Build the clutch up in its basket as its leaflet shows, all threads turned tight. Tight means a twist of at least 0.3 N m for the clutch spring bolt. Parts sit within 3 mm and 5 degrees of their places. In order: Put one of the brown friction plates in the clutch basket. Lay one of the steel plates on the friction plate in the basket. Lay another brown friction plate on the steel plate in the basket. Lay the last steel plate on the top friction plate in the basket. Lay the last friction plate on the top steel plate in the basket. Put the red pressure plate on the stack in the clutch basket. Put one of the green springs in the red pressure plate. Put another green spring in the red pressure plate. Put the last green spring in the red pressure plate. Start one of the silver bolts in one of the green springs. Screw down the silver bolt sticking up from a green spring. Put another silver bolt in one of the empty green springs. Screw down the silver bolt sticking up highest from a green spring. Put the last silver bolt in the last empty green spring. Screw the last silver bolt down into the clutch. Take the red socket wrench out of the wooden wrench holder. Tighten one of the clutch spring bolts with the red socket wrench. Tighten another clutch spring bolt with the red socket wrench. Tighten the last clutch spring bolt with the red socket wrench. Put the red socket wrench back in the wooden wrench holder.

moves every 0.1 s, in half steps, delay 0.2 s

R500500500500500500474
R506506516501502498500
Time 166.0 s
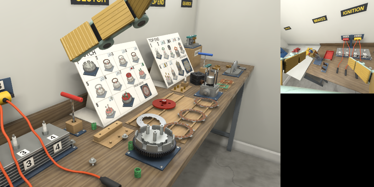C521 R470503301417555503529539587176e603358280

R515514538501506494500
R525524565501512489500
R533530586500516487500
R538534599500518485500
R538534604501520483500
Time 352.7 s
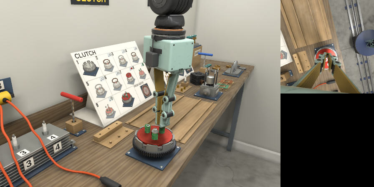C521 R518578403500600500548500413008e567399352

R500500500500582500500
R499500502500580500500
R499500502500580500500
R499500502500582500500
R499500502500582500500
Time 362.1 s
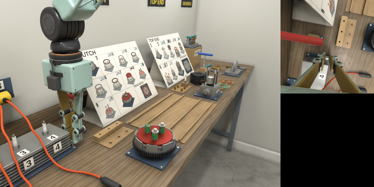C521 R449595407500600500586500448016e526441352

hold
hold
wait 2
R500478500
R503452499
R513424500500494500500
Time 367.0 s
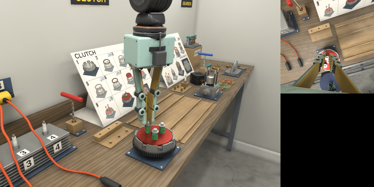C521 R506577406500600500585500552016e561403352

R507502490
R503502493
hold
R500498500
R500498500500500500484
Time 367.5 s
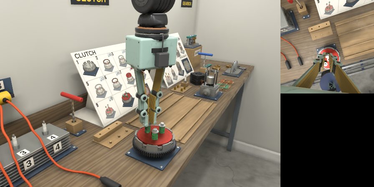C521 R507577404500600500585500552016e562402351

R500500500
hold
hold
hold
hold
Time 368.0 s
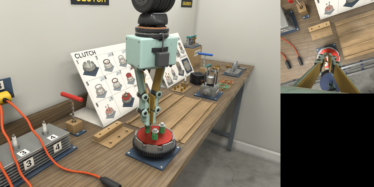C521 R508577404500600500585500552009e562402351

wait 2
R500500500500526500500
R500500500500554500500
R500500500500570500500
R500500500500578500500
R500500500500580500500
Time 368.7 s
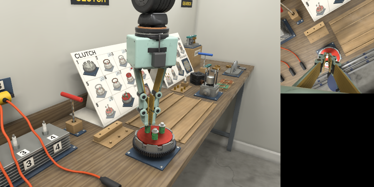C521 R508577404500600500594500534008e562402351

R500500500500580500500
R500500500500580500500
R500500500500580500500
R500500500500580500500
R500500500500580500500
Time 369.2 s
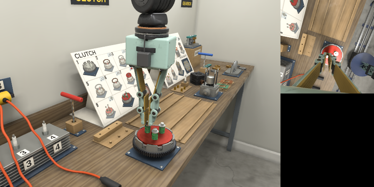C521 R508577404500600500592500461008e562402350

R500500500500580500500
R500500500499580502500
R500500500500580500500
R500500500498580499500
R500500500498580499500
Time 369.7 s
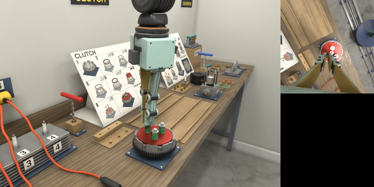C521 R508577404500600500532500405008e562402351

R500500500499580502500
R500500500502580501500
R500500500500580500500
R500500500498580499500
R500500500500580500500
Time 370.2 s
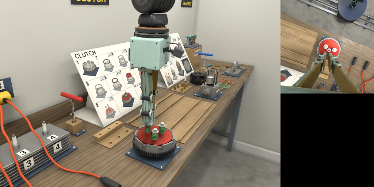C521 R508577404500600500465500406008e562402351

R500500500500580500500
R500500500500580500500
R500500500499580502500
R500500500500580500500
R500500500500580500500
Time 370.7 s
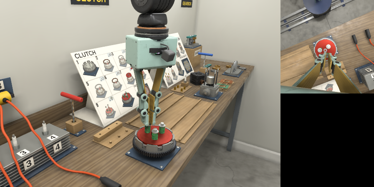C521 R508577404500600500407500463008e561402351

R500500500500580500500
R500500500499580502500
R500500500499580502500
R500500500500580500500
R500500500500580500500
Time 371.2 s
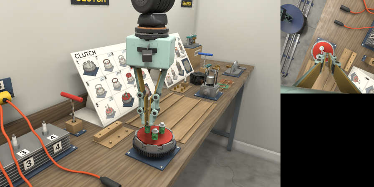C521 R508577404500600500408500538008e562402351

R500500500500580500500
R500500500500580500500
R500500500500580500500
R500500500499580502500
R500500500499580502500
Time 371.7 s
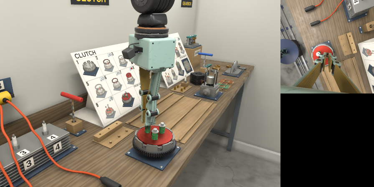C521 R508577404500600500459500591008e561402351

R500500500500580500500
R500500500500578500500
R500500500500572500500
R500500500500558500500
R500500500500532500500
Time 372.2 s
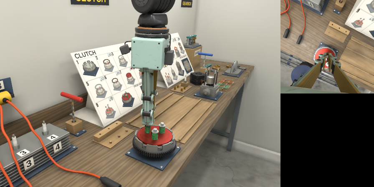C521 R508577404500600500533500595008e562402351

hold
hold
R500500500500498500510
R500500500500500500507
hold
hold
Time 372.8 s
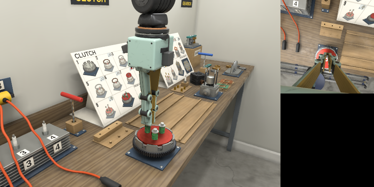C521 R508577404500600500551500586008e562402351

hold
hold
R500500500500498500500
R500500500500480500500
R500500500500456500500
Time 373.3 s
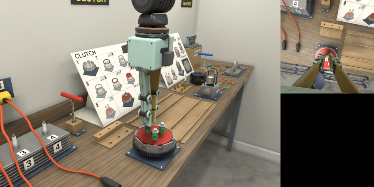C521 R508577404500600500551500586016e562402351

R500500500500436500500
R500500500500424500500
R500500500500420500500
R500500500500418500500
R500500500500418500500
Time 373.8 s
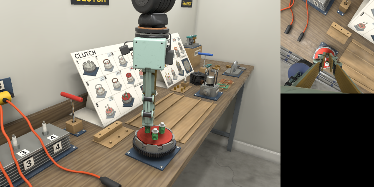C521 R508577404500600500509500600016e562402351

R500500500500420500500
R500500500500420500500
R499500502500418500500
R499500502500420500500
R500500500500420500500
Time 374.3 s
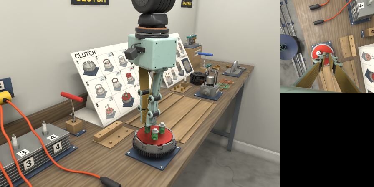C521 R508577404500600500443500582016e562402351

R500500500500418500500
R500500500500418500500
R500500500500420500500
R500500500502420501500
R500500500502418501500
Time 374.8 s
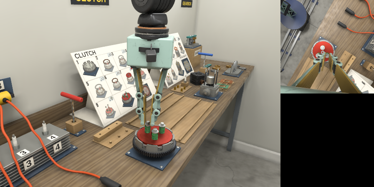C521 R507577404500600499401500511016e562402351

R500500500500418500500
R500500500500420500500
R500500500500420500500
R500500500500420500500
R500500500500418500500
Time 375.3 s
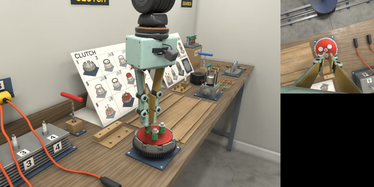C521 R507577404499600500421499439016e562402351

R500500500500418500500
R500500500500420500500
R500502500500420500500
R500500500502418501500
R500500500502418501500
